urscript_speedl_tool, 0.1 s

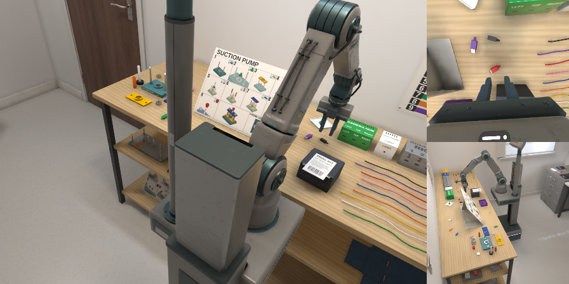R 472 634 916, -1 100 -1, 83 0 -56, 28. Base. Camera 751, 4 62 79, 100 -7 0

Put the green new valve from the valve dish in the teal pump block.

speedl(in_tool([0.256, -0.051, 0.038, 0.03, 0.00, -0.03]), a=5)
rq_move(190)
set_base([0.000, 0.000, 0.00])
